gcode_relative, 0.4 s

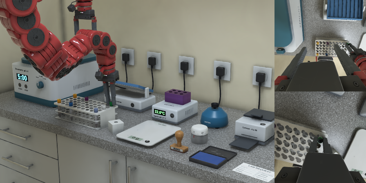R 645 -57 1000, 15 3 -99, 20 -98 0, 15. L 717 146 1225, -1 0 -100, 14 -99 0, 80. Camera -715 -1274 1570, 75 60 -28, 62 -79 -2

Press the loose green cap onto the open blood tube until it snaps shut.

T1 G91 G1 X-0.5 Y-0.3 Z4.8 A0.0 B0.0 C0.0 S0.5
T2 G91 G1 X-0.7 Y0.0 Z0.6
